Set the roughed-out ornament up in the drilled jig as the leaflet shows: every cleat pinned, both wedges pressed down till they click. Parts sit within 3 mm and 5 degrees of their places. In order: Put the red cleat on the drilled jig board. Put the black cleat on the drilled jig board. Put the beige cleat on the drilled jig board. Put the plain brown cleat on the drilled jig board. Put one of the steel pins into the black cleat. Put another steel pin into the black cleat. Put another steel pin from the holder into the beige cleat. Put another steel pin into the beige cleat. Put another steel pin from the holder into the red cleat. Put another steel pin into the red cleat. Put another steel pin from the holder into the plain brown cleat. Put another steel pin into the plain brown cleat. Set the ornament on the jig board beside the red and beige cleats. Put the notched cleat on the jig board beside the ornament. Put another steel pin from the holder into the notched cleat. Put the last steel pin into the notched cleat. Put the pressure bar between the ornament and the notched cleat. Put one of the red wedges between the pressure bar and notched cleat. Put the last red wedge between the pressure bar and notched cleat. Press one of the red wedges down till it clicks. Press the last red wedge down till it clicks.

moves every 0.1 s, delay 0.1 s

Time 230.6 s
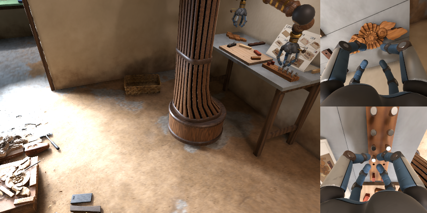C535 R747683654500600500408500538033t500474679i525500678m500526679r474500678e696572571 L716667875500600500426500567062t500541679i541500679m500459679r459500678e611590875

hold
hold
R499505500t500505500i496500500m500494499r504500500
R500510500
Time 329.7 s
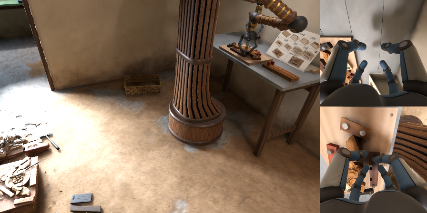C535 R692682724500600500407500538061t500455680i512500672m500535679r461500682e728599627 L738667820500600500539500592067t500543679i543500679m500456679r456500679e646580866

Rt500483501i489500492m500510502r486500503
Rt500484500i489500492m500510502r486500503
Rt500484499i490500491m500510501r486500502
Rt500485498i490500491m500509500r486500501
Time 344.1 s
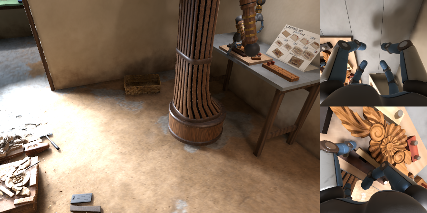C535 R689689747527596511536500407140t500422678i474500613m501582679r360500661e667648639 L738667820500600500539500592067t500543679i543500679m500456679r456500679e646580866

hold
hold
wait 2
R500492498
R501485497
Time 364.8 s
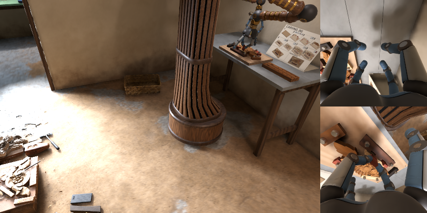C535 R691676735492598520463478590019t500482678i616500676m500521678r385500677e737582627 L738667820500600500539500592067t500543679i543500679m500456679r456500679e646580866

hold
hold
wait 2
R500500499
hold
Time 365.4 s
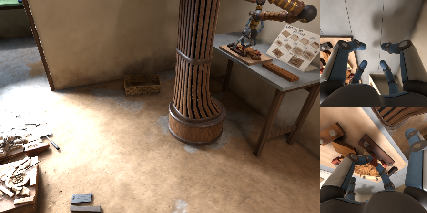C535 R691676735492597521463477590019t500482678i616500676m500521678r385500677e736583627 L738667820500600500539500592067t500543679i543500679m500456679r456500679e646580866

hold
hold
R499502499501499502500
R500505498502499503500
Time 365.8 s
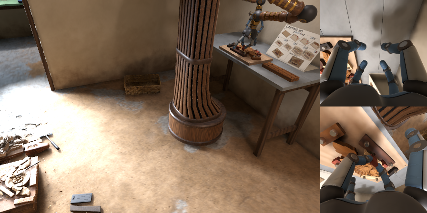C535 R691676735491597522463477590019t500482678i616500676m500521678r385500677e736583627 L738667820500600500539500592067t500543679i543500679m500456679r456500679e646580866

R500507498
R499507499
R500506499500499500500
R500504499
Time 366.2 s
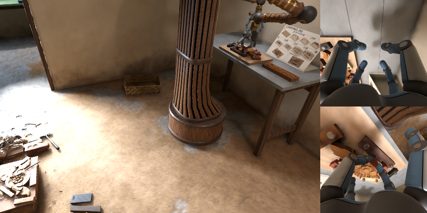C535 R691679735489597523463474589019t500482678i616500676m500521678r385500677e735583625 L738667820500600500539500592067t500543679i543500679m500456679r456500679e646580866

R500502497
R501500495
R501500496
R499501498499500499500
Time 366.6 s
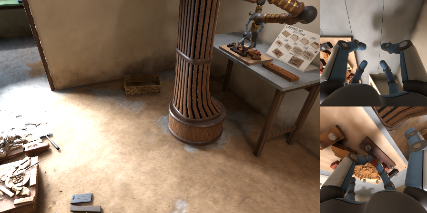C535 R692680733488597523462474589019t500482678i616500676m500521678r385500677e735583624 L738667820500600500539500592067t500543679i543500679m500456679r456500679e646580866

R498503501495500498500
R497504505491500496500
R497505506489500495500
R497504506489500496500
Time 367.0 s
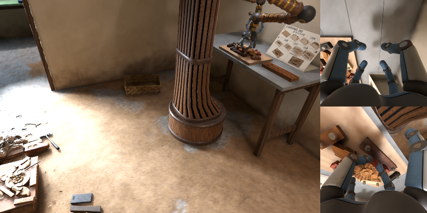C535 R691682735493599512461486591019t500482678i616500676m500521678r385500677e738585635 L738667820500600500539500592067t500543679i543500679m500456679r456500679e646580866

R497504505491500496500
R497504503493500497500
R498503502496500498500
R499502500
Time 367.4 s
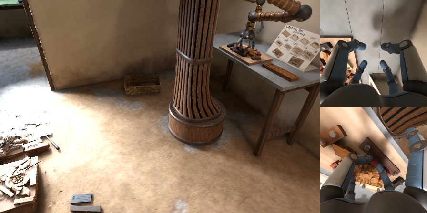C535 R691684736497600502461497592019t500482678i616500676m500521678r385500677e740586645 L738667820500600500539500592067t500543679i543500679m500456679r456500679e646580866

R499501499
hold
hold
Rt500511495m500483491
Rt500501500m500499500
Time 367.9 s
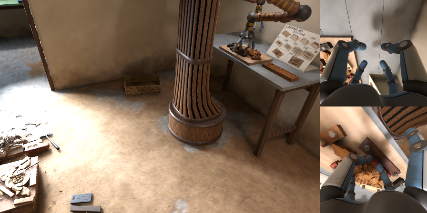C535 R691684736497600502461497592019t500482678i616500676m500521678r385500677e740586647 L738667820500600500539500592067t500543679i543500679m500456679r456500679e646580866

Rt500499500m500501500
Rt500499499m500502500
Rt500498499m500501499
Rt500497499m500502499
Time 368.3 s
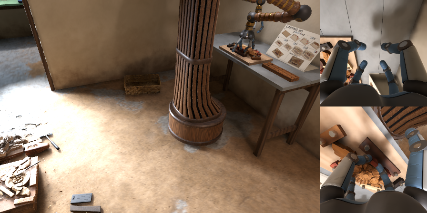C535 R691684736497600502461497592024t500480679i616500676m500523679r385500677e740586647 L738667820500600500539500592067t500543679i543500679m500456679r456500679e646580866

Rt500492500i512500494m500506500r487500494
Ri517500491r480500489
Rt500495501i517500490m500504501r480500488
Ri516500489r485500490
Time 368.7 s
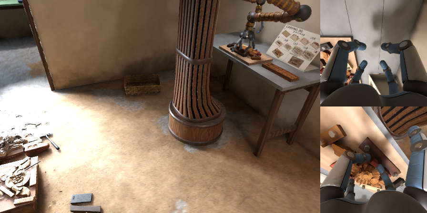C535 R691684736497600502461497592035t500473678i625500672m500528678r374500672e740586647 L738667820500600500539500592067t500543679i543500679m500456679r456500679e646580866

R499496499i513500490r488500491
R499488499i510500493r492500493
R499485500500501499500i506500495r495500496
R499488501499501498500r497500497
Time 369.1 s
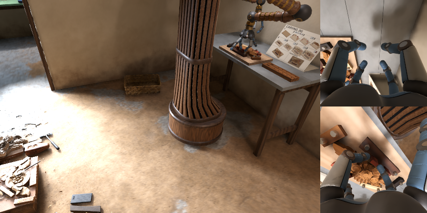C535 R691682736497600502461497592038t500471679i643500660m500529679r357500660e740585647 L738667820500600500539500592067t500543679i543500679m500456679r456500679e646580866

R499493501499501498500i501500499r495500496
hold
R499499500500500499500r497500497
Rr499500499
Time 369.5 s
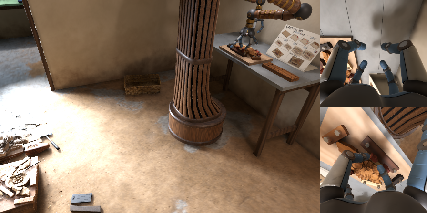C535 R691679737499600501463499593038t500471679i646500658m500529679r355500658e741584648 L738667820500600500539500592067t500543679i543500679m500456679r456500679e646580866

hold
Rt500505500m500495500
hold
Rt500505500m500495500
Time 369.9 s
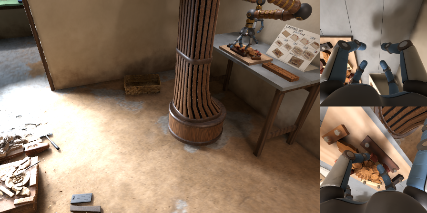C535 R691679737500600501462499593034t500474679i646500658m500528679r353500657e741584649 L738667820500600500539500592067t500543679i543500679m500456679r456500679e646580866

Rt500505500m500494500
Rt500505500m500494500
Rt500505500m500494500
Rt500505500m500494500
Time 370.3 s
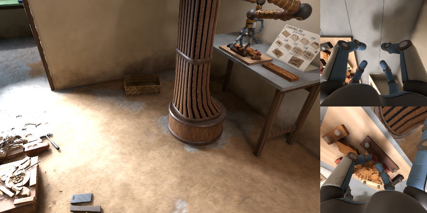C535 R691679737500600501462499593021t500480679i646500658m500521679r353500657e741584649 L738667820500600500539500592067t500543679i543500679m500456679r456500679e646580866

Rt500505500m500494500
Rt500505500m500494499
Rt500505500m500493499
Rt500505500m500494500
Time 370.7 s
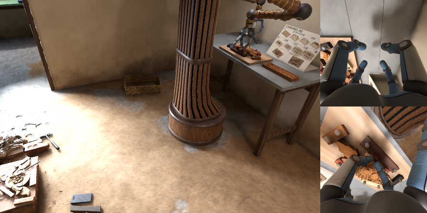C535 R691679737500600501462499593008t500486679i646500658m500514679r353500657e741584649 L738667820500600500539500592067t500543679i543500679m500456679r456500679e646580866

Rt500505500m500495500
Rt500505500m500494500
Rt500504498m500494497r501500501
R499500499t500511493i495500504m500483490r505500504
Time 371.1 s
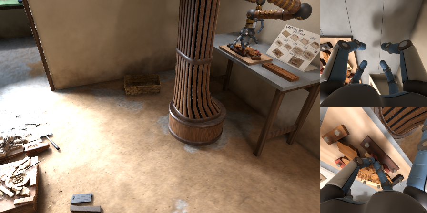C535 R691679737500600501462499593000t500492680i646500658m500509680r353500657e741584649 L738667820500600500539500592067t500543679i543500679m500456679r456500679e646580866

R499501499t500514492i492500506m500480487r507500506
R499503499t500507497i492500506m500490495r508500506
R500505499t500503499i492500506m500495498r508500506
R500507499t500502498i493500505m500496497r508500506
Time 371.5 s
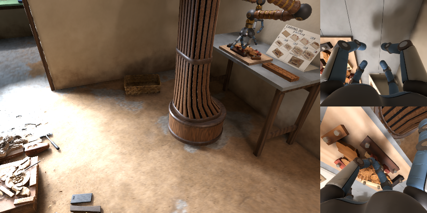C535 R690680737500600501462499593000t500493679i638500663m500507679r361500663e741584649 L738667820500600500539500592067t500543679i543500679m500456679r456500679e646580866

R499510499t500510493m500484490r508500505
R500512499t500519487i494500504m500473480r508500505
R500514499t500523484i493500505m500467475r508500505
R500514498t500523485i492500505r508500505
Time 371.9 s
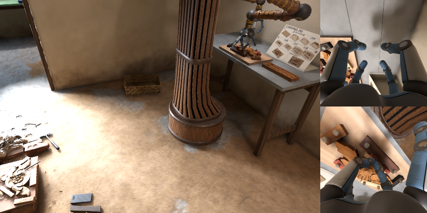C535 R690680737500600501462499593000t500493678i631500669m500506678r371500670e741585649 L738667820500600500539500592067t500543679i543500679m500456679r456500679e646580866

R500514498i492500505r508500505
Ri491500505r508500504
Ri492500504r506500503
Rr505500502
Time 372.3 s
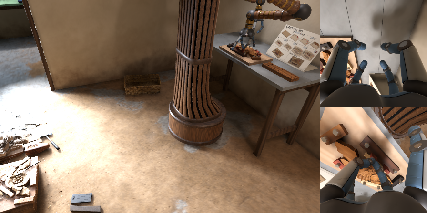C535 R690680737500600501462499593000t500494678i621500675m500506678r380500675e741585649 L738667820500600500539500592067t500543679i543500679m500456679r456500679e646580866

Ri496500502
hold
R500510498
R500502498
R499496500r501500500e502496504
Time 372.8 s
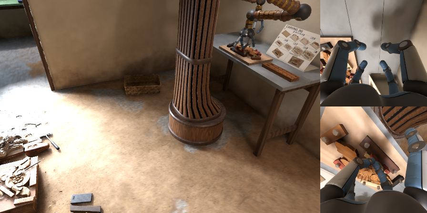C535 R690680737500600501462499593000t500494678i616500677m500506678r384500677e741585649 L738667820500600500539500592067t500543679i543500679m500456679r456500679e646580866

R497492504
R493491512
R489495522
R487498528
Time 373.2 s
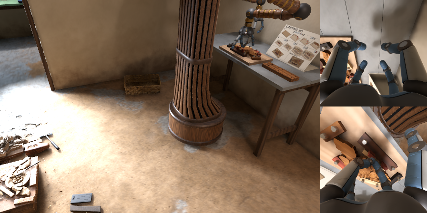C535 R688677743500600501463499593000t500494678i616500677m500507678r385500677e741585656 L738667820500600500539500592067t500543679i543500679m500456679r456500679e646580866

R487500530
R490502524500500500500
R494505513
R497507504t500516489i494500502m500474482r507500503
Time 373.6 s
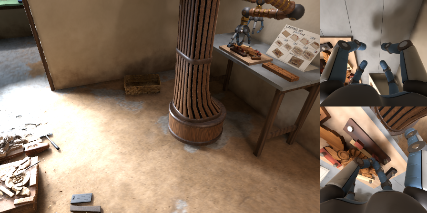C535 R684678753500600500463500593000t500494678i616500677m500507678r385500677e740589666 L738667820500600500539500592067t500543679i543500679m500456679r456500679e646580866

R499507500t500510493i491500503m500483489r509500503e500501501
R499507499t500503498i491500503m500493496r509500503e500500501
R500509498t500505497i501500500m500492495r498500500
R500512498t500514492i511500496m500480487r488500496
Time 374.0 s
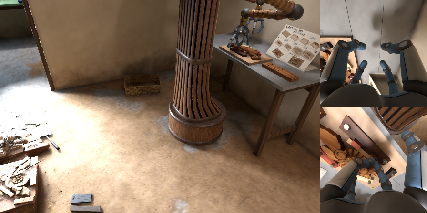C535 R684680754500600501462499593000t500493678i608500680m499507678r393500680e740589668 L738667820500600500539500592067t500543679i543500679m500456679r456500679e646580866

R500513498t500521485m501468476
R500514498t500522485i506500497r494500498
Ri500500499r500500499
Ri498500500r502500501
Rm500467477r502500501
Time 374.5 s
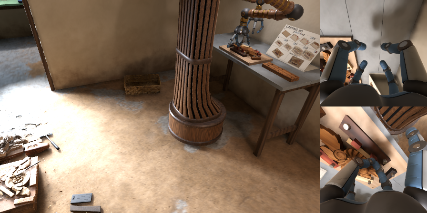C535 R684680754500600501462499593000t500494677i617500676m500507677r383500676e739589668 L738667820500600500539500592067t500543679i543500679m500456679r456500679e646580866

Ri499500501
hold
R500514498r501500500
R500512498
R500509498
R500505498m500468476
R500500498
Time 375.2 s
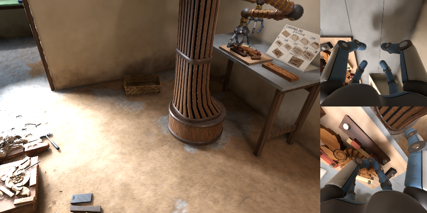C535 R684680754500600501462499593000t500493678i616500677m500506678r385500677e739590668 L738667820500600500539500592067t500543679i543500679m500456679r456500679e646580866

R500498498t500523485
hold
R499498498
hold
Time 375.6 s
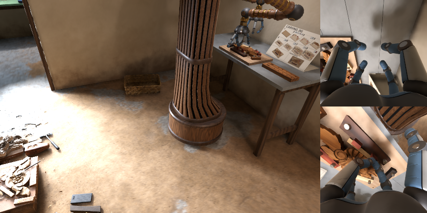C535 R684680754500600500462500593000t500494678i616500677m499506678r385500677e740589668 L738667820500600500539500592067t500543679i543500679m500456679r456500679e646580866

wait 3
Rt500522484
Rt500516489i493500502m501475482r507500503
Rt500510493i491500504m501484489r509500503
Rt500503497i491500503m500494495r509500503
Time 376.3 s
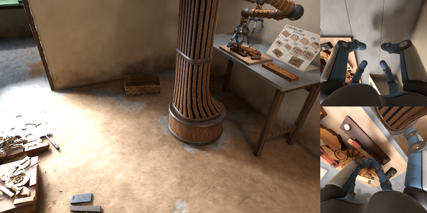C535 R684679753500600500462500593000t500493678i614500678m499506678r386500677e740589668 L738667820500600500539500592067t500543679i543500679m500456679r456500679e646580866

R500500499t500500498i501500500m500499498r499500500
R500499499t500499499i508500496m500499499r491500497
R499491498t500489502i516500493m500510502r484500493
R497480498t500474503i522500489m500525503r475500487
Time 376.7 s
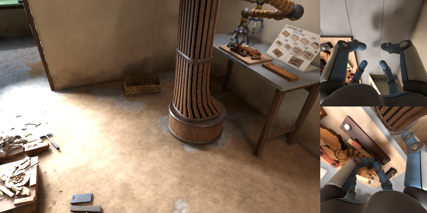C535 R684679754500600500462500593000t500491678i610500679m500508678r389500679e740589668 L738667820500600500539500592067t500543679i543500679m500456679r456500679e646580866

R493467497t500465501i529500482m500542501
R489458495t500470499m500534500r484500489e507482504
R488454494t500480498i515500489m500524499r488500490e508479506
R488456494t500491499r489500491e506482507
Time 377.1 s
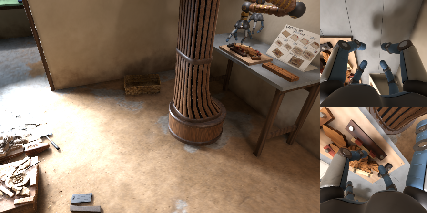C535 R681666752500600501463499593064t500457679i639500663m500541679r365500666e742584668 L738667820500600500539500592067t500543679i543500679m500456679r456500679e646580866

R490466495t500497500m500504500e504487506
R492478497
R496490498t500501500
Rm500499500
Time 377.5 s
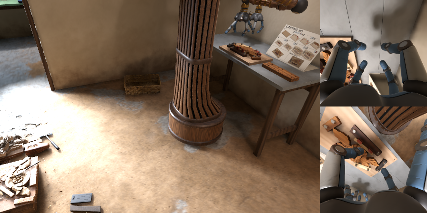C535 R677650751500600501463499593083t500449679i646500658m500551679r354500657e744578671 L738667820500600500539500592067t500543679i543500679m500456679r456500679e646580866

hold
Rt500501500
R499499499
hold
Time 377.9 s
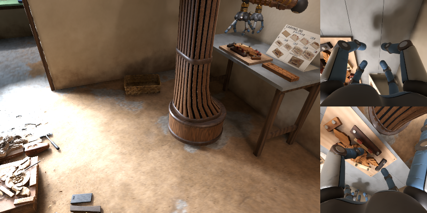C535 R677650751500600500462499593081t500449679i646500658m500550679r354500657e744577671 L738667820500600500539500592067t500543679i543500679m500456679r456500679e646580866

hold
hold
hold
hold
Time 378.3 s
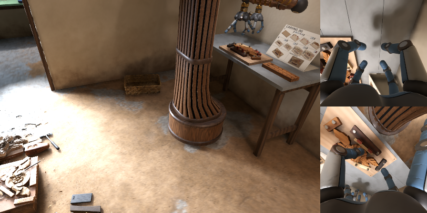C535 R677650751500600500462500593081t500450679i646500658m500550679r354500657e744577671 L738667820500600500539500592067t500543679i543500679m500456679r456500679e646580866

hold
hold
hold
hold
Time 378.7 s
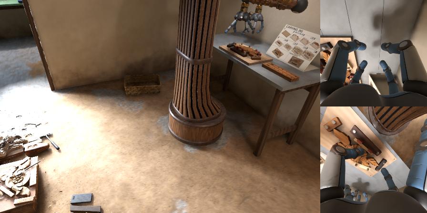C535 R677650751500600500462500593081t500450679i646500658m500550679r354500657e744577671 L738667820500600500539500592067t500543679i543500679m500456679r456500679e646580866

done
